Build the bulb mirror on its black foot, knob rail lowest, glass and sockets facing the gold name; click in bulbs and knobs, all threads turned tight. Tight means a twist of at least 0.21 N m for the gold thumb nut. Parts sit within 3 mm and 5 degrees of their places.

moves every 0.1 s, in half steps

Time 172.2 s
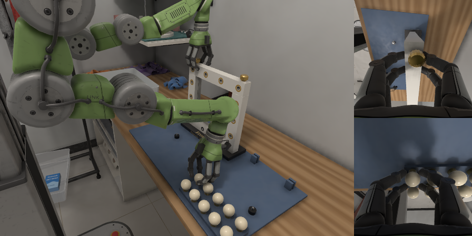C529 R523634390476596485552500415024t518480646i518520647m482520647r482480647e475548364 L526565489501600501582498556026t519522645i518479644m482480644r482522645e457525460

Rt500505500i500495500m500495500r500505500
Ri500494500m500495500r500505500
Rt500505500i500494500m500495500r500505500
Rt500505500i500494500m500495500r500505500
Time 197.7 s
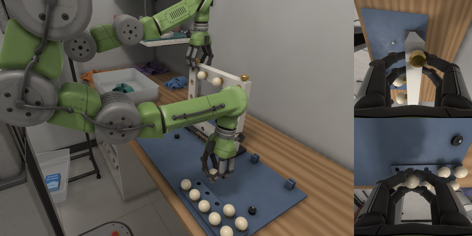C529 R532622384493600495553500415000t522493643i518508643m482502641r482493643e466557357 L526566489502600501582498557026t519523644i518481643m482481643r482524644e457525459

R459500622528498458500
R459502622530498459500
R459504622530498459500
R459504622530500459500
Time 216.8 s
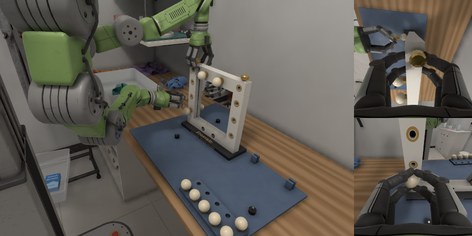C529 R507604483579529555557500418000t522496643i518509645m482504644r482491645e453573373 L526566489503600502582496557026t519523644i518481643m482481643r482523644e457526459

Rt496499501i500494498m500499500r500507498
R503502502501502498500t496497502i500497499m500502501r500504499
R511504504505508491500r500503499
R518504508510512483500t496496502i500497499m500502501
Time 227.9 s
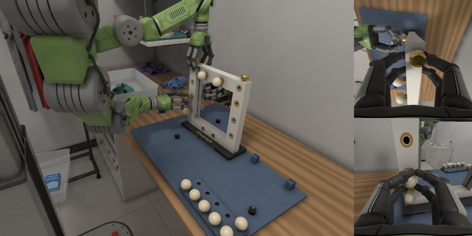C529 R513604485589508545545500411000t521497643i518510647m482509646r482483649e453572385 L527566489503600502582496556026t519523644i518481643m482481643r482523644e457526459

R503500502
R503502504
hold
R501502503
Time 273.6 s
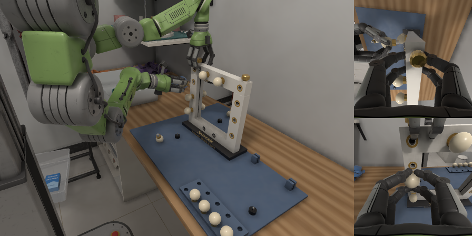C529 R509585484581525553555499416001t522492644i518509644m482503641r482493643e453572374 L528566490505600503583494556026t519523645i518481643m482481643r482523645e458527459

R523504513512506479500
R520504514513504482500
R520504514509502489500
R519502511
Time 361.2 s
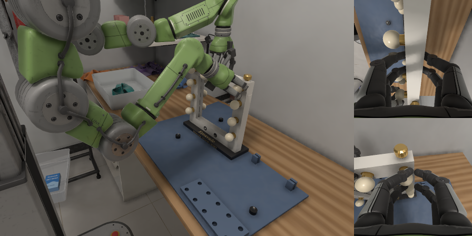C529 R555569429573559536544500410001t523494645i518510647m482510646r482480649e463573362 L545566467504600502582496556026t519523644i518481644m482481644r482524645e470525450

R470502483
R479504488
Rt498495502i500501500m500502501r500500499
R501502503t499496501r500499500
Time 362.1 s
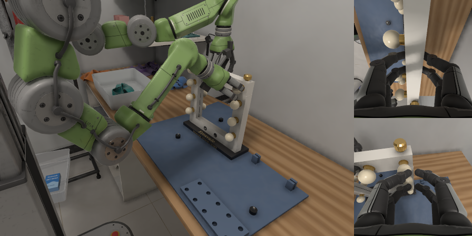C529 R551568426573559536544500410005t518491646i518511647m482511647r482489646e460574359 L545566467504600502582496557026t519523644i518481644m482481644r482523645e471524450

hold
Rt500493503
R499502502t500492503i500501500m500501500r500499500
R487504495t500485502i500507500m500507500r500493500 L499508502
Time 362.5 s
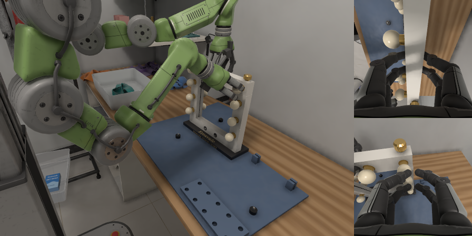C529 R551568426573559536544500410007t518489646i518512647m482512647r482488646e460574359 L545566467504600502582496556026t519523644i518481644m482481644r482523645e470524450

R466508488501500498500t500477502i500512500m500512500r500488500 L499514502
R450534507500504496500t500476500i500513500m500513500r500487500 L499522502
R444562538502508492500t500493499 L499528502
R442582559503510490500t500504499 L501530503
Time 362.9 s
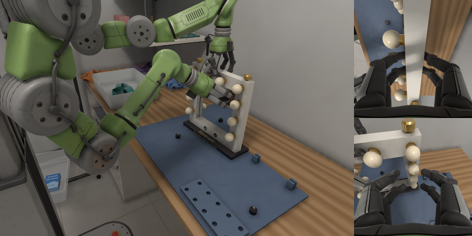C529 R540577429576555534540500409042t518467647i518525647m482525647r482475646e453576353 L545566467505600502582495556026t519523644i518481644m482481644r482523645e470525450

R439590567504510489500t500507500 L501530503
R438590569504510489500t500505500
R439590567504512489500
R439590567504512489500
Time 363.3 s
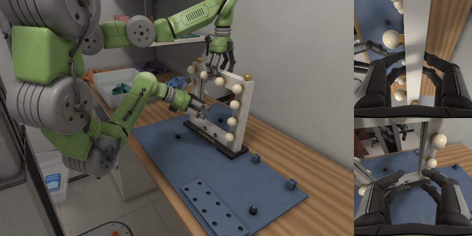C529 R526596443584547528532498405036t518474647i518526647m482526647r482474646e452579353 L545566467505600502582495556026t519523644i518481644m482481644r482523645e471525450

R439590567505510491500
R442590566505510491500
R442590566503510490500
R440588565503510490500
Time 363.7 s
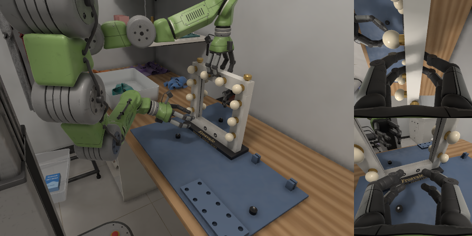C529 R513615457590538522524499403036t518474647i518526647m482526647r482474646e453580366 L545566467505600502582495556026t519523644i518481644m482481644r482523645e471525450

R444586563505510491500
R458574545504508493500
R478560527
R494538510
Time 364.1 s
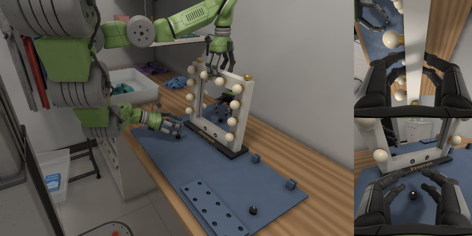C529 R505629466593533518519500402036t518474647i518526647m482526647r482474646e450576384 L545566467505600502582495556026t519523644i518481644m482481644r482523645e471525450

R501516503501500503500
hold
hold
hold
hold
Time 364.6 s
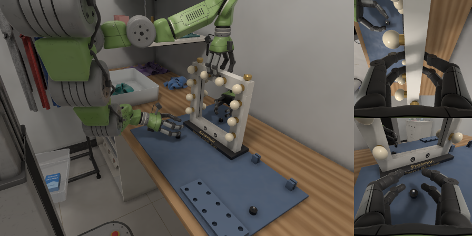C529 R505630466593533518519500402036t518474647i518526647m482526647r482474646e450575386 L545566467505600502582495556026t519523644i518481644m482481644r482523645e471525450

hold
R504502500
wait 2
R505524498
R505544498499500502500
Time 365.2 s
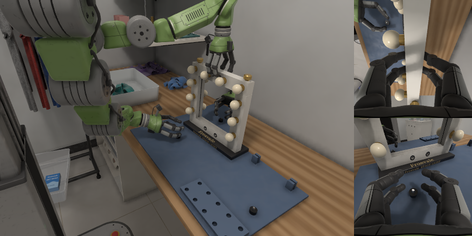C529 R505633465593533518519500402036t518474647i518526647m482526647r482474646e450575386 L545566467505600502582495556026t519523644i518481644m482481644r482523645e471525450

R504544500
R503532502
R503520499
hold
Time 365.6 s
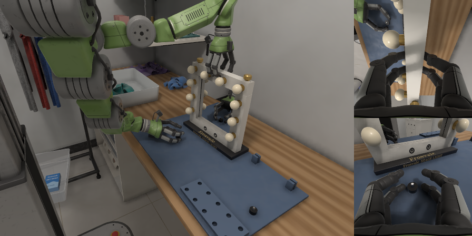C529 R505639465592534518519500402036t518474647i518526647m482526647r482474646e450573392 L545566467505600502582495556026t519523644i518481644m482481644r482523645e471525450

hold
Rt500503500i500497500m500497500r500502500
Rt500506500i500495500m500495500r500505500
Ri500495500m500495500
Rt500505500i500495500m500494500r500505500
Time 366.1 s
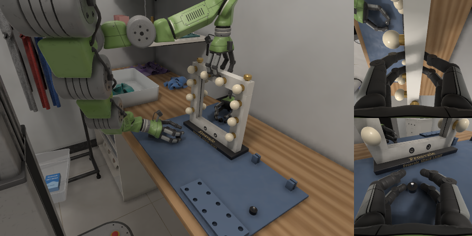C529 R505639465592534518519500402027t518479647i518522647m482524647r482478646e450573392 L545566467505600502582495556026t519523644i518481644m482481644r482523645e471525450

R503502502t500504500i500495500m500494500r500505500
Rt500502500i500498500m500497499r500501500
Rt500511496i500484494m500483494r500515495
Rt500521491i500471486m500469486r500529487
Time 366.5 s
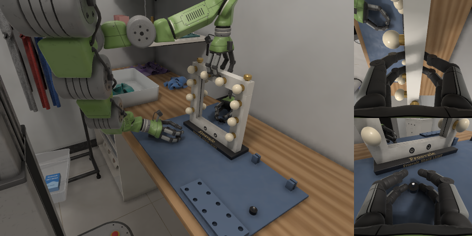C529 R505639465592534518519500402014t518485646i518515646m482518646r482482646e450573392 L545566467505600502582495556026t519523644i518481644m482481644r482523645e471525450

Rt500522489i500470483m500467483r500532483
Rt500490504i500512505m500500501r500500501
hold
Ri500513505r500500501
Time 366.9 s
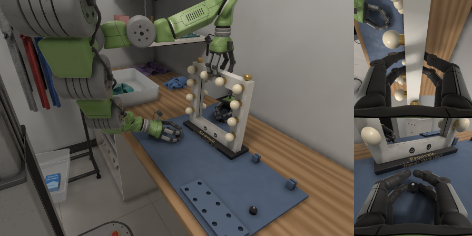C529 R505638466592534518519500402009t518487646i518511645m482518647r482482647e450573392 L545566467505600502582495556026t519523644i518481644m482481644r482523645e471525450

Rm500499500
Ri500502501
hold
R503498499m500498500r500502500
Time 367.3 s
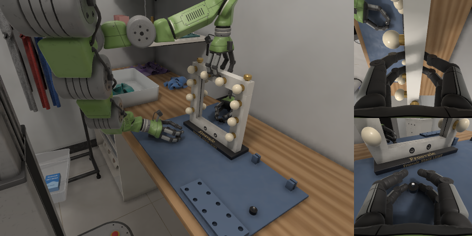C529 R505638466592534518519500402018t518483647i518517647m482518647r482481647e450573392 L545566467505600502582495556026t519523644i518481644m482481644r482523645e471525450

R502476501
R504454500499500502500m500497499r500503499
R511456485496498516500
R520470468489496533500
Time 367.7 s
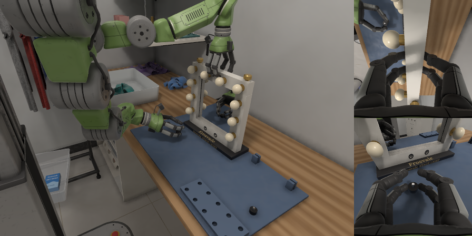C529 R506631463589542518520499402018t518483647i518517647m482518647r482482647e451576383 L545566467505600502582495556026t519523644i518481644m482481644r482523645e471525450

R525486455485494547500m500497499r500503499
R529498448483492555500r500504499
R532504447483490559500m500496499
R532506447482490561500
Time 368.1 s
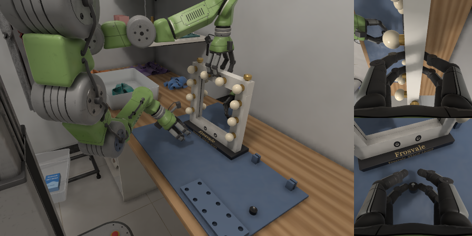C529 R511631452563576516527497404018t518483647i518517647m482518647r482482647e455579368 L545566467505600502582495556026t519523644i518481644m482481644r482523645e471525450

R532506447479490562500
R532508447479490562500m500496499
R530510446481492563500m500495498r500504498
R531512449481492558500
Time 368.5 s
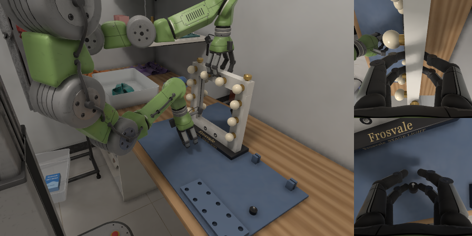C529 R516633439522597506535498406018t518483647i518517647m482518647r482482647e462576369 L545566467505600502582495556026t519523644i518481644m482481644r482523645e471525450

R527522460484492548500
R518534471489494535500r500505499
R511538485494498519500
R505534496
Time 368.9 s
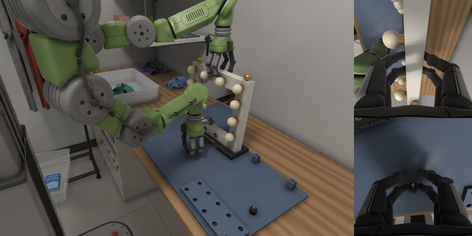C529 R519639434500600500538500408018t518483647i518517647m482518647r482482647e471573374 L545566467505600502582495556026t519523644i518481644m482481644r482523645e471525450

R502520501
Rm500495498r500506498
hold
hold
Rt500495500i500505500m500500499r500500499
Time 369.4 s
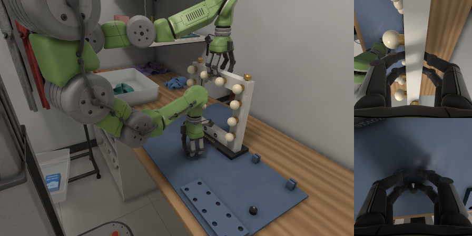C529 R519641434500600500538500408019t518483647i518517647m482518646r482482647e471573375 L545566467505600502582495556026t519523644i518481644m482481644r482523645e471525450

Rt500492500i500508500m500504499r500496499
Rm500505499r500495499
Rm500505500r500495500
Rm500504501r500496501
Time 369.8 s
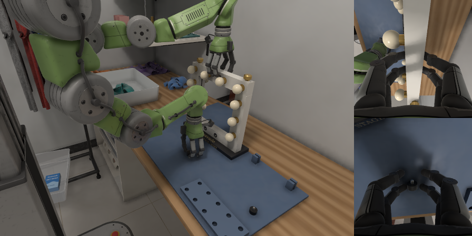C529 R519641434500600500538500408034t518475647i518525647m482523646r482477646e471573375 L545566467505600502582495556026t519523644i518481644m482481644r482523645e471525450

Rr500497501
hold
hold
R502502501502500492500
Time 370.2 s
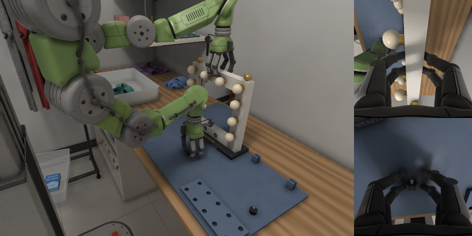C529 R519641434501600500538500408034t518475647i518525647m482524646r482475647e471573375 L545566467505600502582495556026t519523644i518481644m482481644r482523645e471525450

R498500499507500479500
R494498499513500464500
R490496497520500452500
R490496494523498442500
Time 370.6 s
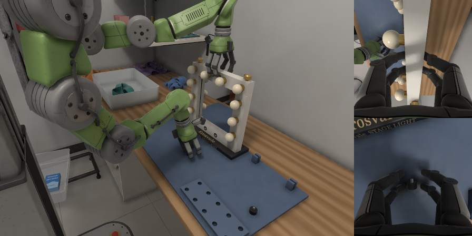C529 R518640433530595512538499408034t518475647i518525647m482524646r482475647e460578364 L545566467505600502582495556026t519523644i518481644m482481644r482523645e471525450

R490498494525498439500
R490500494527500440500
R490500497527500440500
R489502496525500439500
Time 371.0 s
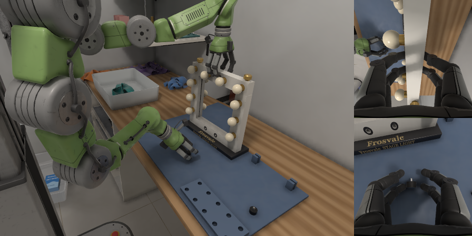C529 R516638433568568527538499407034t518475647i518525647m482524646r482475647e449581346 L545566467505600502582495556026t519523644i518481644m482481644r482523645e471525450

R489506496525500439500
R490506497523498447500
R493504501518498460500
R496504503510498474500
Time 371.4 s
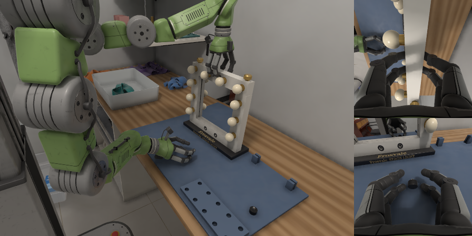C529 R514638432586537536538500408034t518475647i518525647m482524646r482475647e450582341 L545566467505600502582495556026t519523644i518481644m482481644r482523645e471525450

hold
hold
R502502501
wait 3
R504502500502498501500
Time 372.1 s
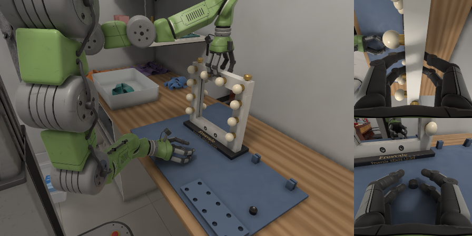C529 R514638432587534537539499408034t518475647i518525647m482524646r482475647e450582342 L545566467505600502582495556026t519523644i518481644m482481644r482523645e471525450

R504502500502496501500t500503500i500497500m500498500r500503500
R504502500t500506500i500494500m500495500r500505500
Rr500505500
Rt500505500i500494500m500495500r500505500
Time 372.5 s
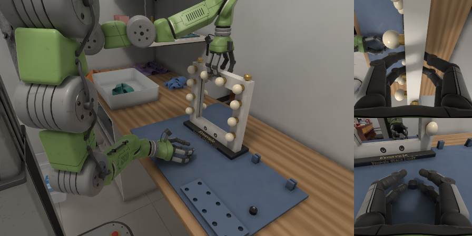C529 R515638432586534538540500409023t518481647i518520647m482520646r482480647e450582341 L545566467505600502582495556026t519523644i518481644m482481644r482523645e471525450

Rt500505498i500493498m500494498r500506498
Rt500517493i500476490m500477491r500523490
Rt500526487i500465480m500464480r500536480
Rt500520489i500472483
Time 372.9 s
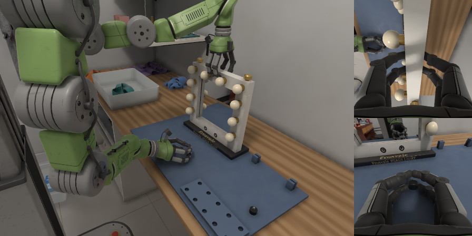C529 R515638432586534538540500409000t518494642i518504641m482516645r482484645e450582341 L546566467505600502582495556026t519523644i518481644m482481644r482523645e471525450

Rt500490504i500513505m500501501r500500501
Rt500488505i500514506m500501502r500499502
hold
hold
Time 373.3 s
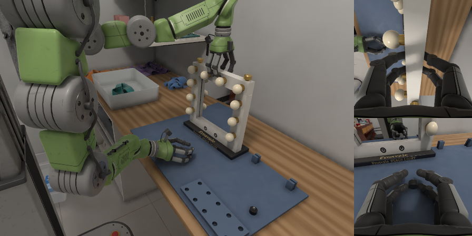C529 R515638432586534538540500409018t518482647i518516646m482519647r482481647e450582341 L546566467505600502582495556026t519523644i518481644m482481644r482523645e471525450

Rt500499500m500498500r500502500
R503490502
R504470505t500501500m500497499
R512466527500496500500r500503499
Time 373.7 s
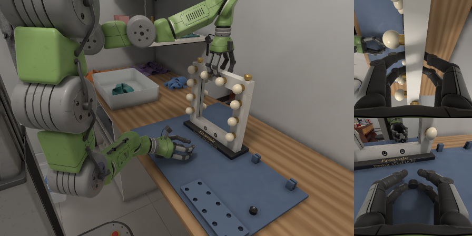C529 R515634433586534538541500409019t518482647i518517647m482518648r482481648e449582339 L546566467505600502582495556026t519523644i518481644m482481644r482523645e471525450

R527480566500490500500
R539492593500486500500m500497499
R542496604500484500500
R541498603501482498500m500496498r500504498
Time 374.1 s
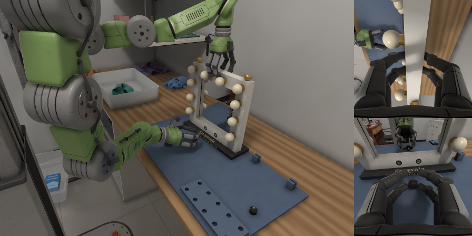C529 R523631453582533547550500413018t518483647i518517647m482518647r482482647e452582352 L546566467505600502582495556026t519523644i518481644m482481644r482523645e471525450

R541496599501482498500
R540498580500488500500
R538500556499494502500
R527502529m500496499
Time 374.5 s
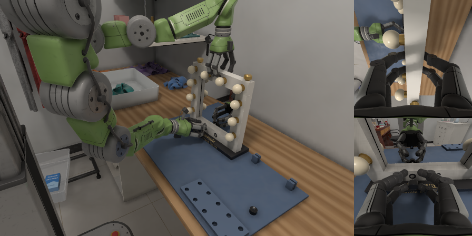C529 R531630468578532553556500417018t518483647i518517647m482518647r482482647e457581367 L546566467505600502582495556026t519523644i518481644m482481644r482523645e471525450

R512502511501498503500r500505499
R503504502m500495499
hold
Rr500505498
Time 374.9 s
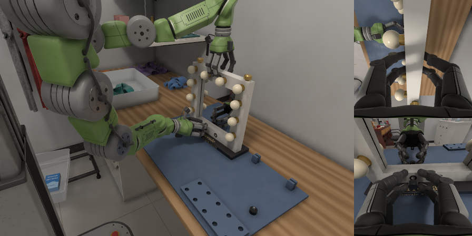C529 R531631468578533554557501418018t518483647i518517647m482518647r482482647e458581368 L546566467505600502582495556026t519523644i518481644m482481644r482523645e471525450

hold
hold
Rm500494498r500505498
hold
hold
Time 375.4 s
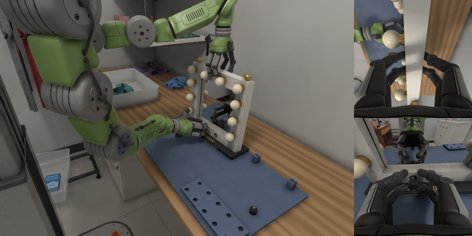C529 R531631468578533554557501418018t518483647i518517647m482518647r482482646e458581368 L546566467505600502582495556026t519523644i518481644m482481644r482523645e471525450

Rr500506499
Rm500494498
hold
Rr500506498
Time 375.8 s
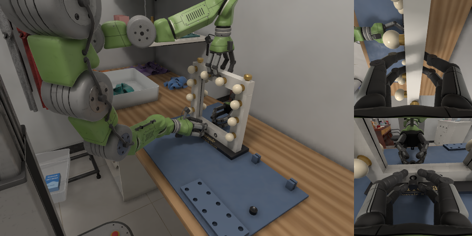C529 R531631468578533554557501418018t518483647i518517647m482518647r482482647e458581368 L546566467505600502582495556026t519523644i518481644m482481644r482523645e471525450

hold
R507504504502500497500m500493498r500507498
R512506507503500495500
R513504510502500497500
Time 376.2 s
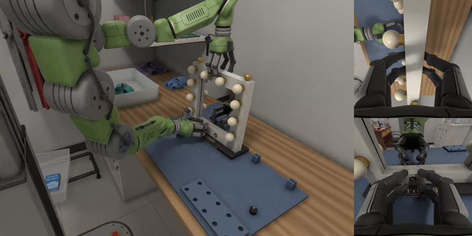C529 R533631469579530554557500418018t518483647i518517647m482518647r482482647e459580370 L546566467505600502582495556026t519523644i518481644m482481644r482523645e471525450

R513504510
hold
hold
Rr500507497
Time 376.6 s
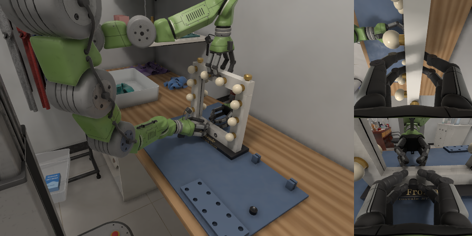C529 R534631470579530554557500418018t518483647i518517647m482518647r482482647e459580371 L546566467505600502582495556026t519523644i518481644m482481644r482523645e471525450

hold
hold
Rm500492498r500507498
R505502503m500492497
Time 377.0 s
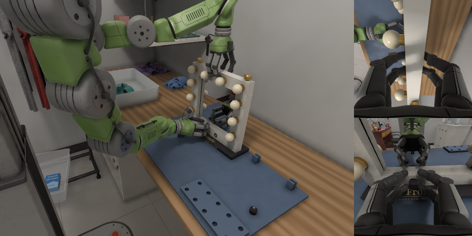C529 R534631470579530554557500418018t518483647i518517647m482518647r482482646e459580371 L546566467505600502582495556026t519523644i518481644m482481644r482523645e471525450

R510502506r500508498
R510500506
hold
Rt500495500i500505500m500498498r500502498
